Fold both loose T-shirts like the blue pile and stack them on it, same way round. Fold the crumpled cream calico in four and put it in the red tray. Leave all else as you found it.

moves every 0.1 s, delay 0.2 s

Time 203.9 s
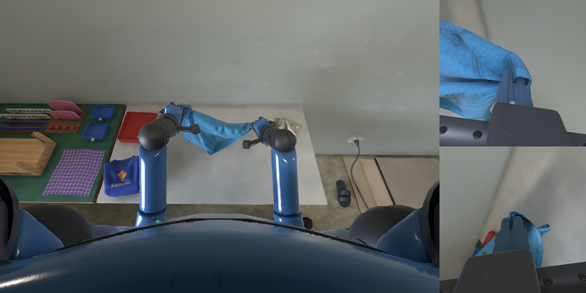C562 R533661359477567571555569453002e553653244 L466634361519551584528415545003e445653250

R486519499500492495500 L506469504501491487500
R486518499500492496500 L507470503501492487500
R489515499500494496500 L507476503500494489500
R491511499500496497500 L505482502500495492500
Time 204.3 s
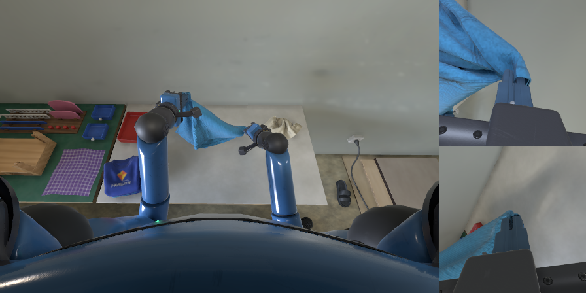C562 R527670359473569567565564460002e553653243 L468621363518546587505411546003e447653259

L503490501
R499501500500499500500
hold
hold
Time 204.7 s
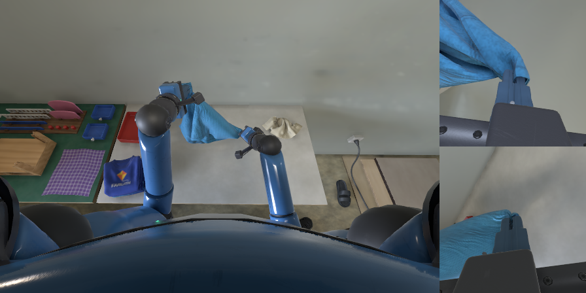C562 R523675358472570565570561464002e553653243 L470613364517544588491412546003e449651266

hold
hold
hold
hold
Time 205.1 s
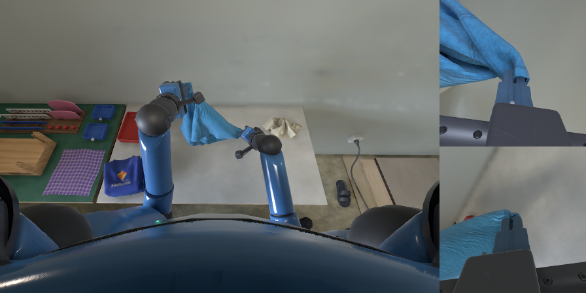C562 R523675358471570565570562465002e553653244 L470613364517544588491412546003e449651266

hold
hold
hold
R495506499500498499510
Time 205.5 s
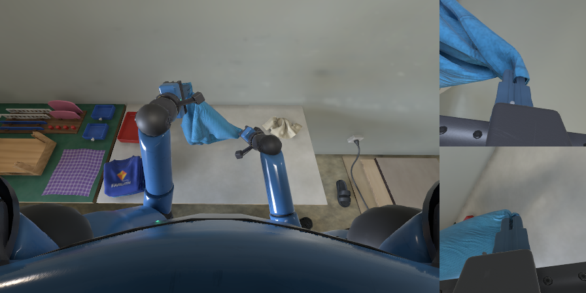C562 R523675358471570565570562465002e553653243 L470613364517544588491412546003e449651266

R489513498500496498530
R488518496501494498500
R490520494502491497540
R494517491503489495500
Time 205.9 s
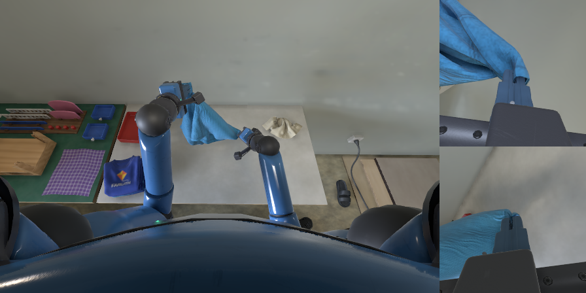C562 R521678358470571564572561467002e553653243 L470613364517544588491412546003e449651266

R499513490504488495532
R502511488505487495500
R503509486506486494514
R504508485506486494500
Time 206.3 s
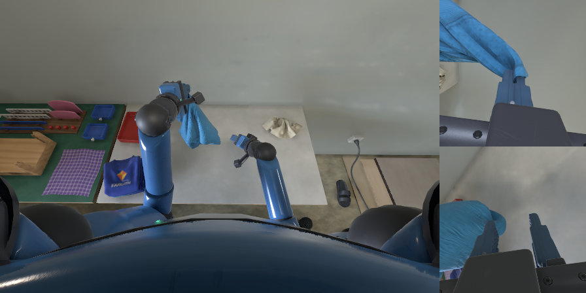C562 R518686355465570562580557481050e554653240 L470613364517544588491412546003e449651266

R504508485505487494510
R503508485505487494500
R502507486506487494507
R501507487506487494500
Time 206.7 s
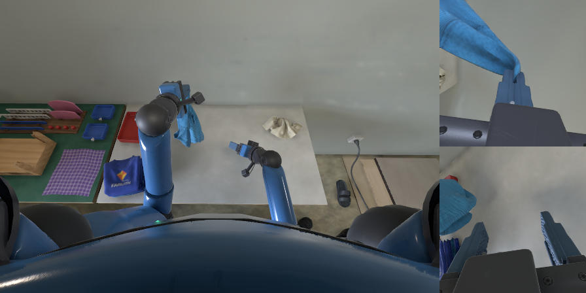C562 R520690348458568560587550503074e554653234 L470613364517544588491412546003e449651266

R500508489506488494500
R498508490507488494500
R497508490508488494505
R497508491508488493500
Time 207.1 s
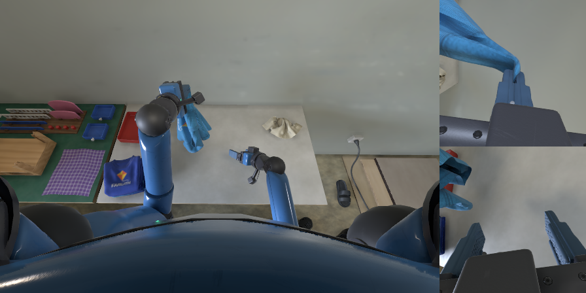C562 R520693343453567558588541524081e554652229 L470613364517544588491412546003e449651266

R496508491508489493500
R495507492508489494500
R495507493508488494504
R494507493508488494500
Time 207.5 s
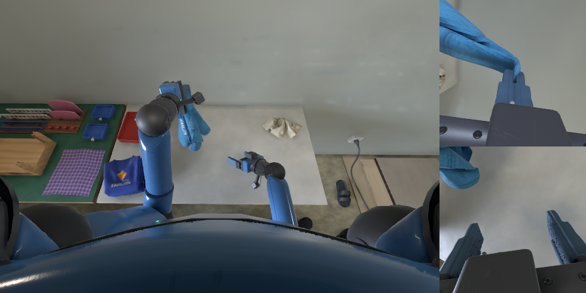C562 R519697339450565557585527544086e554651225 L470613364517544588491412546003e449651266

R493507493508489494503
R492507493508489493500
R491507493507489494500
R492505495506491495500
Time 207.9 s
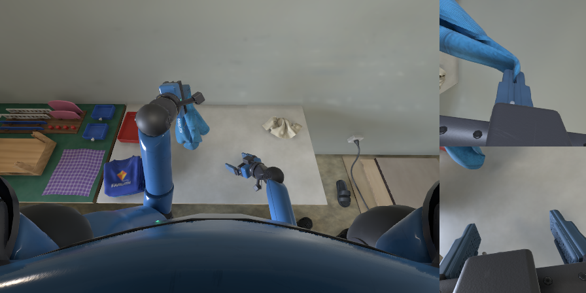C562 R516700336446563556578513561093e554651224 L470613364517544588491412546003e449651266

R495503497505493496500
hold
hold
R500500500
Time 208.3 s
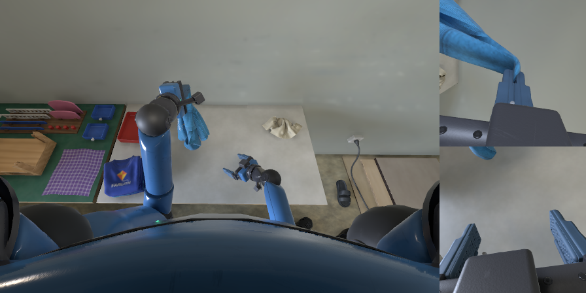C562 R513702333443562554569500572093e555651224 L470613364517544588491412546003e449651266

hold
hold
hold
hold
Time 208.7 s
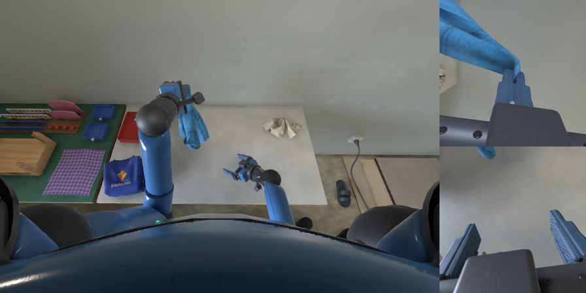C562 R513703333443562554568500573093e555651224 L470613364517544588491412546003e449651266

hold
hold
hold
hold
